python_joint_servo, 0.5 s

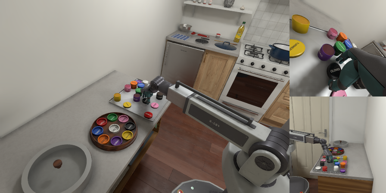R joints 40 88 98 -18 -56 32, 555 -463 883, 0 0 -100, 42 -91 0, 64, tips 15 8 122, 24 87 123, 6 87 123, -9 32 78, -18 32 70. Torso joints 601. Camera 508 419 1565, 5 -80 -60, -99 -13 9
arm.servo_j([0.690, 1.542, 0.098, -0.321, -0.972, 0.556])
arm.gripper.move(0.064)
arm.move_thumb(0.015, 0.008, 0.122)
arm.move_index(0.024, 0.087, 0.123)
arm.move_middle(0.006, 0.087, 0.123)
arm.move_ring(-0.009, 0.032, 0.078)
arm.move_little(-0.018, 0.032, 0.070)
torso.move(0.601)

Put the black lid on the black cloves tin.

arm.servo_j([0.690, 1.535, 0.098, -0.323, -0.965, 0.560])
arm.gripper.move(0.055)
arm.move_thumb(0.015, 0.012, 0.122)
arm.move_index(0.024, 0.085, 0.123)
arm.move_middle(0.006, 0.082, 0.123)
arm.move_ring(-0.009, 0.031, 0.077)
